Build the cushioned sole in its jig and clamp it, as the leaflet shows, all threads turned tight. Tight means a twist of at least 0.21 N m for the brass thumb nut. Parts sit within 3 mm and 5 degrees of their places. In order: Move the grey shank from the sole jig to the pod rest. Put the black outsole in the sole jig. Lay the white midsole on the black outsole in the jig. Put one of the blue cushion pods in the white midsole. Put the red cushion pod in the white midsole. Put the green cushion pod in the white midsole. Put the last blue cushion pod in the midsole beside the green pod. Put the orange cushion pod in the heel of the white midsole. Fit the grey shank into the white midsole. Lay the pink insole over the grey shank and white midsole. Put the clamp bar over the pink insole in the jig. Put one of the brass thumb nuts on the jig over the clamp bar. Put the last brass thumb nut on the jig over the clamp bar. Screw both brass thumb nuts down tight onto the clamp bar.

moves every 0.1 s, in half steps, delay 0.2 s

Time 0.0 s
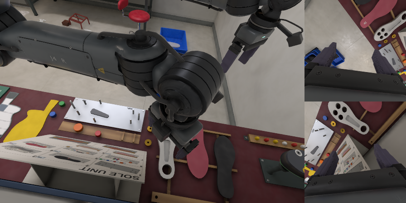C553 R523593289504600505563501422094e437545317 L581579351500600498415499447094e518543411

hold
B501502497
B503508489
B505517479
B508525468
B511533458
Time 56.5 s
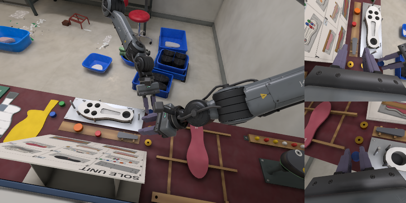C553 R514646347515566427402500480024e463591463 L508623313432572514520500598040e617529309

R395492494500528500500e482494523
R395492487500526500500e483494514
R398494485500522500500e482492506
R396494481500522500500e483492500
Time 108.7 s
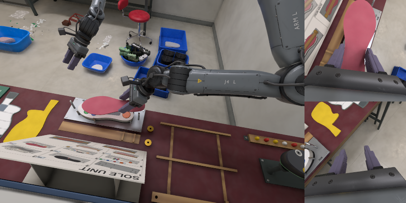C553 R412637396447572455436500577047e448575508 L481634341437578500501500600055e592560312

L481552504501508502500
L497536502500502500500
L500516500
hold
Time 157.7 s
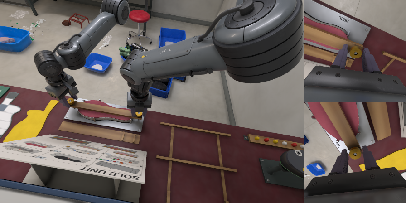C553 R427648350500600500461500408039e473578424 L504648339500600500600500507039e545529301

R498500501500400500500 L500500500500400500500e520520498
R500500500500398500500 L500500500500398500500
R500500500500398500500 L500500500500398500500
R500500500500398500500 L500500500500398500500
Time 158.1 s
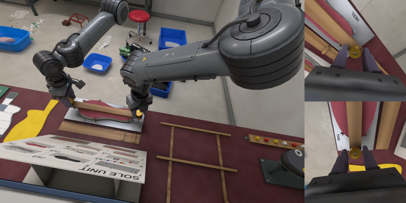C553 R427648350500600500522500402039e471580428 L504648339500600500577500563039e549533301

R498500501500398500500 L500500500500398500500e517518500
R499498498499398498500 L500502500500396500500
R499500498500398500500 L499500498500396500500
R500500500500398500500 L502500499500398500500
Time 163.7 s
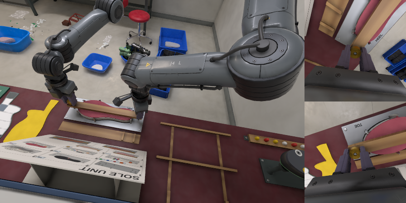C553 R427648350500600500591500458027e468580429 L504648339500600500496500600027e554538301

R501500502500602500500 L500500500500602500500
R500500500500602500500 L500500500500602500500
R500500500500602500500 L500500500500604500500
R500500500500600500500 L500500500500604500500e475476503
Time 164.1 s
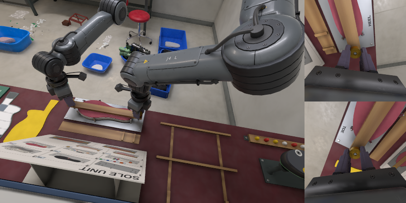C553 R427648350500600500534500406027e471580428 L504648339500600500568500573027e549533301

R500500500500594500500 L500500500500596500500
R500500500500558500500 L500500500500558500500
R500500500500520500500 L500500500500520500500
hold
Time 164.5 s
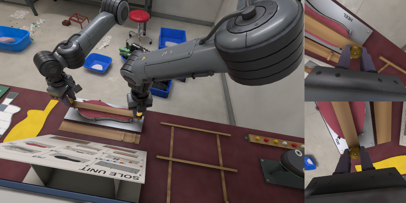C553 R427648350500600500464500407027e473578424 L504648339500600500599500510027e545529301

hold
R500500500500498500512 L500500500500500500512
hold
hold
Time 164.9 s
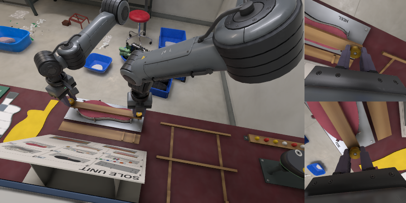C553 R427648350500600500461500408027e473578424 L504648339500600500600500507027e545529301

hold
hold
hold
R500500500500494500500 L500500500500492500500
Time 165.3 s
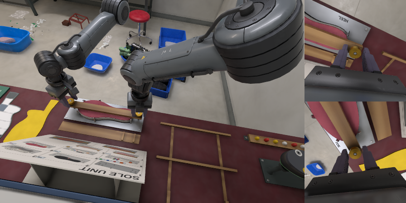C553 R427648350500600500461500408039e473578424 L505648339500600500600500507039e545529301

R500500500500458500500 L500500500500456500500
R500500500500418500500 L499500498500418500500
R500500500500400500500 L498500501500400500500
R500500500500398500500 L500500500500398500500e519520499
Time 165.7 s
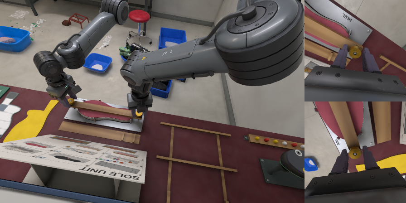C553 R427648350500600500492500400039e472579426 L504648339501600500592499538039e547531301

R500500500500398500500 L500500500500398500500
R500500500500398500500 L499500498500398500500
R500498500500398500500 L500500500500396500500
R500498500499398498500 L500500500500396500500
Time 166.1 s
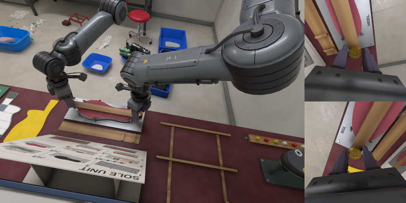C553 R427648350500600500565501424039e470580429 L504648339500600501539499592039e552536301

R500500500502398499500 L500500500500398500500e514516502
R500502500502398499500 L500500500500398500500
R499500498500398500500 L498500501500398500500
R500500500500398500500 L500500500500398500500
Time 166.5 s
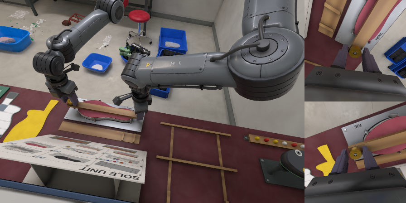C553 R427648350500600501600500493039e465579429 L504648339500600501462499592039e556540301

R500500500500398500500 L500500500500396500500
R500500500500398500500 L500500500499396498500
R500500500502400499500 L500500500499398498500e508514504
R500500500502400499500 L500500500500398500500
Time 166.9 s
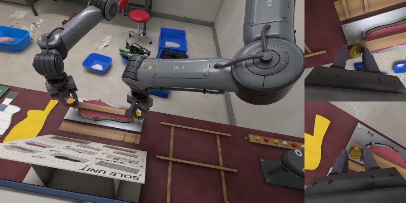C553 R427648350499600500575501566039e459575428 L504648339500600500408500538039e559545302

R499498498499398498500 L499500498500398500500
R500500500499398498500 L500502500500398500500
R500500503500398500500 L498500501500396500500
R500500500500398500500 L502500499500396500500e506512505
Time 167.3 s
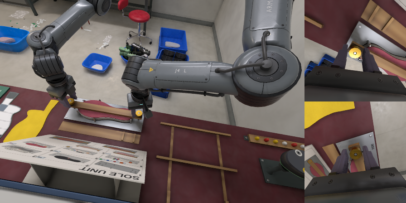C553 R427648350500600500507501600039e453568425 L504648339499600500407500462039e562549304

R500500500502400499500 L502500499500398500500
R499498498500400500500 L500500500500398500500
R502498499500398500500 L501500502500398500500
R500500500500398500500 L501500502500398500500
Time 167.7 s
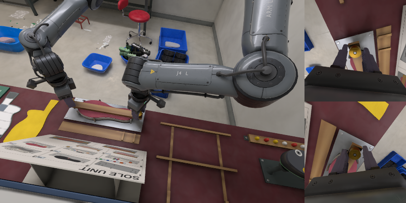C553 R427648350500600499435500576039e449562422 L504648339500600500462500408039e564552305

R500500500500398500500 L500500500500396500500
R500500500500398500500e496486491 L499500498500396500500e502512506
R500500500500398500500 L500500500500398500500
R502500499500404500500 L500500500500406500500
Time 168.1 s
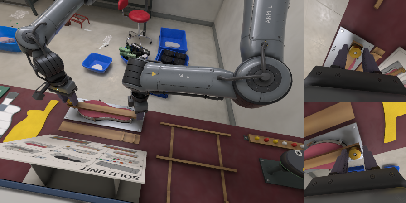C553 R427648350500600500400500498039e447557419 L504648339500600499547499412039e566556307

R500498500500440500500 L501500502500440500500
R500500500
hold
hold
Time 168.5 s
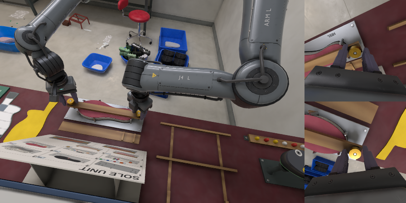C553 R427648350500600500407500463039e446555418 L504648339500600499576500434039e567558308

R500500500500500500461 L500500500500500500461
hold
hold
hold
hold
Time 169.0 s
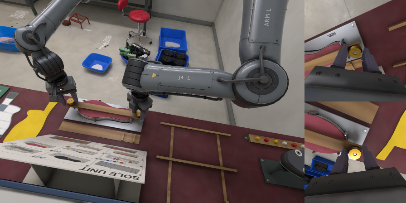C553 R427648350500600499407500462039e446555418 L504648339500600499575499434029e567558308

hold
R499500498500508500500 L500500500500508500500
R499500498500544500500 L500500500500544500500
R499500498500582500500 L500500500500582500500
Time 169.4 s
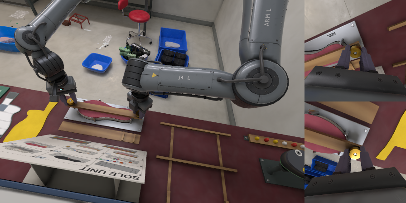C553 R427648350500600500407500463027e447555418 L504648339500600499575499434027e567558308

R499500498500600500500 L500500500500600500500e489482491
R499500498500604500500 L498500501500602500500
R497500500500604500500e509526516 L498500501500602500500
R497500500500604500500 L498500501500604500500
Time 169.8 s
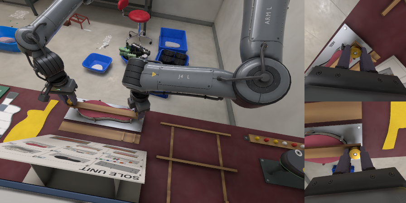C553 R427648350500600500405500532027e447558420 L504648339500600499514499401027e565554306

R497500500500606500500 L498500501500604500500
R497500500500604500500 L498500501500602500500
R497500500500604500500 L498500501500602500500e486478491
R497500500500604500500 L498500501500604500500
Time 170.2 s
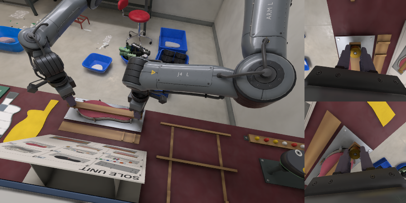C553 R428648350500600500447500585027e450564423 L504648339499600500448499415027e564551305

R497500500500604500500 L498500501500604500500
R497500500498602501500 L498500501500602500500
R497500500498602501500 L498500501500602500500
R497500500500602500500 L498500501500604500500
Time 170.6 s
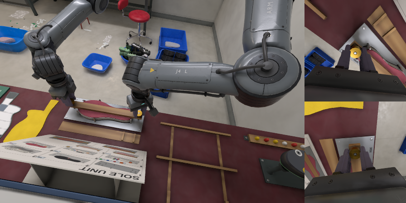C553 R428648350500600500524500597027e454570425 L504648339499600500403499477027e561547303

R497500500500604500500 L498500501500604500500e484480494
R498500501500604500500 L498500501500602500500
R498500501500602500500 L498500501500602500500
R498500501500602500500 L498500501500604500500
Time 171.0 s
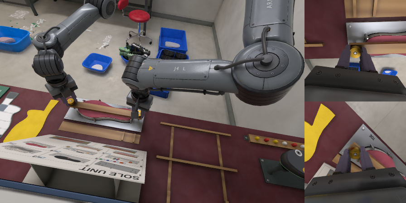C553 R427648350500600500586500552027e461576428 L504648339500600500415499552027e558543302

R498500501500602500500 L498500501500604500500e482478496
R498500501500602500500 L498500501500602500500
R498500501500602500500 L498500501500602500500
R498500501500602500500 L498500501500604500500e480476497
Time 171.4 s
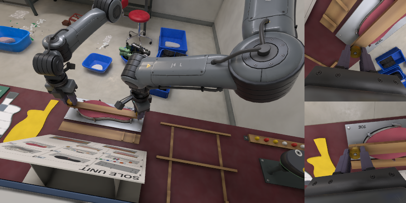C553 R427648350500600500597500476027e466579429 L504648339500600501477500597027e554539301

R500500500500602500500 L498500501500604500500
R500500500500602500500 L498500501500602500500
R500500500500602500500 L498500501500602500500
R500500500500600500500 L498500501500604500500
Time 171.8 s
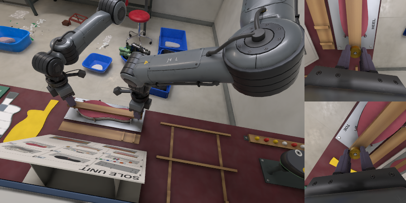C553 R427648350500600500543500410027e470580428 L504648339501600500560500580027e550534301

R500500500500600500500 L498500501500604500500e477476502
R500500500500596500500 L498500501500596500500
R500500500500558500500 L498500501500558500500
R500500500500518500500 L498500501500520500500
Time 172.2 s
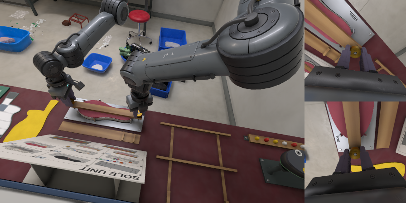C553 R427648350500600500477500403027e473579425 L504648339501600500597499524027e545530301

R500500500500502500500
hold
R500500500500500500512 L498500501500500500512
hold
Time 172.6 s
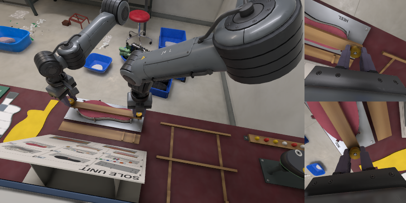C553 R427648350500600500461500408027e473578425 L505648339501600500600499506027e545529301

hold
hold
hold
hold
R500500500500492500500 L502500499500492500500
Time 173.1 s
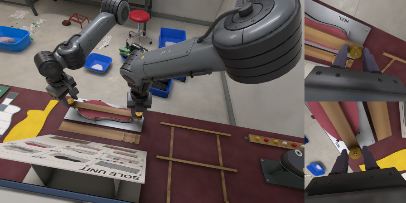C553 R427648350500600500460500408039e473578425 L504648339501600500600500506039e545529301

R500500500500456500500 L500500500500456500500
R500500500500418500500 L500500500500418500500e518516497
R498500501500400500500 L500502500500400500500
R498500501500398500500 L500502500500396500500
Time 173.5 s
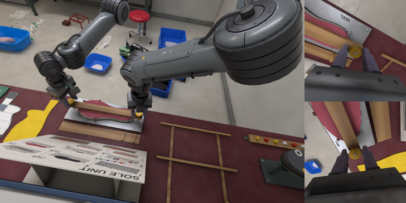C553 R427648350500600500492500400039e472579426 L504648339501600500592499538039e547531301

R500500500500398500500 L500500500500398500500
R500500500500398500500 L500500500500398500500e519518499
R498498501500398500500 L500500500500398500500
R499498498500400500500 L500500500500398500500
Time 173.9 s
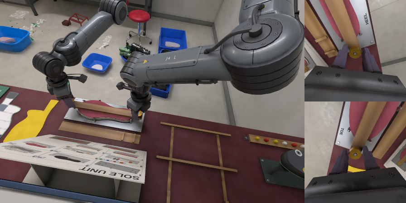C553 R427648350500600500566500424039e469580429 L504649339500600501538499592039e552536301

R500500500500400500500 L500500500500396500500
R500502500500398500500 L500500500498396501500
R500500500502398499500 L498500501498398501500e512516503
R500500500502398499500 L500500500500398500500
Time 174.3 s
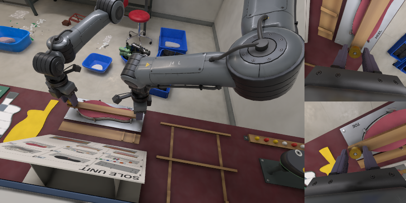C553 R427648350499600500600501493039e465579429 L504648339500600500461500592039e556541301

R499500498499398498500 L499500498500398500500
R500500500499398498500 L502500499500398500500
R501500502500398500500 L500500500500396500500
R500500500500400500500 L500500500500396500500e506514505
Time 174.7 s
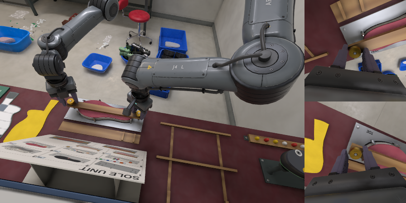C553 R427648350500600500576500566039e459574428 L504648339499600500408499538039e560545302

R500500500502400499500 L498500501500398500500
R500498500500398500500 L498500501500398500500
R500498500500398500500 L502500499500398500500
R498500501500398500500 L503500500500398500500
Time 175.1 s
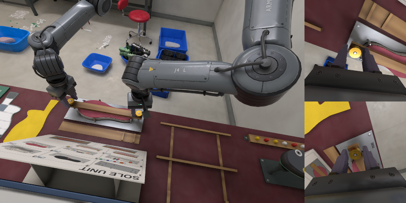C553 R427648350500600500517500598039e452568425 L504648339499600500404499471039e562549304

R499500498500398500500 L500500500500398500500
R500500500500398500500 L500500500500396500500e506512505
R502500499500398500500 L500500500500396500500
R500500500500398500500 L500500500500398500500
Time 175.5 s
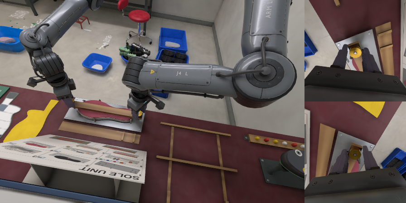C553 R427648350500600499435500576039e448561422 L504648339500600499462499408039e564552305

R500500500500398500500 L500502500500398500500
R500500500500398500500e497484490 L500502500500396500500
R500498500500398500500 L500500500500396500500
R500500500500406500500 L500500500500404500500
